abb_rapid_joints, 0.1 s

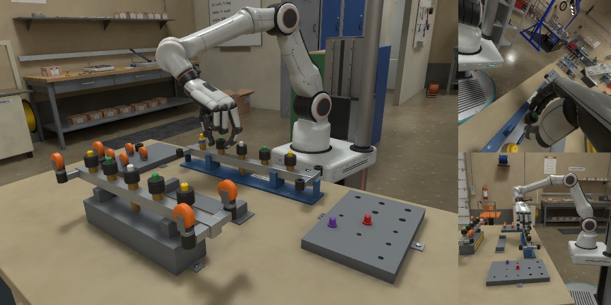R joints 7 21 87 -8 115 -168, 544 40 108, 1 1 -100, -47 88 0, 36, tips 22 38 177, 34 95 178, 9 95 178, -14 57 93, -30 55 84. Torso joints 403. Base. Camera 1085 815 402, -56 -76 -33, -79 61 -5
MoveAbsJ [7.1,20.8,87.2,-8.4,115.4,-167.7], vmax, fine, tool0;
g_MoveTo 36.1;
Set_thumb [21.6,37.5,176.8];
Set_index [33.8,94.9,177.7];
Set_middle [8.6,95.0,177.7];
Set_ring [-13.9,57.3,93.5];
Set_little [-30.0,55.4,84.5];
Set_torso [403.5];
Set_base [0.0,0.0,0.0];

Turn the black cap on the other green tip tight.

MoveAbsJ [6.7,21.9,86.1,-10.1,117.2,-168.6], vmax, fine, tool0;
Set_thumb [21.7,37.5,176.9];
Set_index [33.8,94.1,177.7];
Set_middle [8.5,94.6,177.7];
Set_ring [-13.9,57.4,92.9];
Set_little [-30.0,55.4,84.3];
Set_base [-0.1,-0.2,0.0];
